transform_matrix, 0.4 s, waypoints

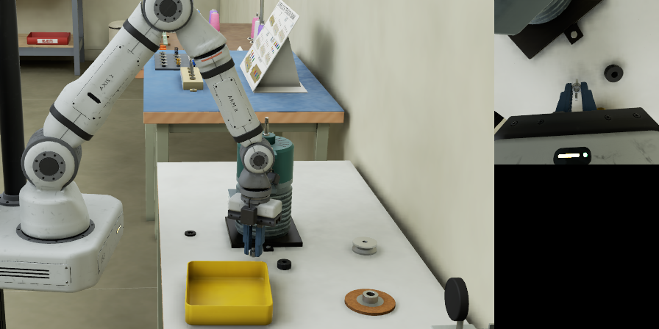R 485 76 756, 0 0 -100, 94 -33 0, 15. Base. Camera 558 -1609 1531, -5 95 -32, 100 6 3
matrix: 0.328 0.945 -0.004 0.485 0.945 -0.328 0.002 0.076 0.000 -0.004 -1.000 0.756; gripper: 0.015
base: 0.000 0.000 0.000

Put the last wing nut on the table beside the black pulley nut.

matrix: 0.330 0.944 -0.001 0.485 0.944 -0.330 0.002 0.076 0.001 -0.002 -1.000 0.735; gripper: 0.007
base: 0.000 0.000 -0.001
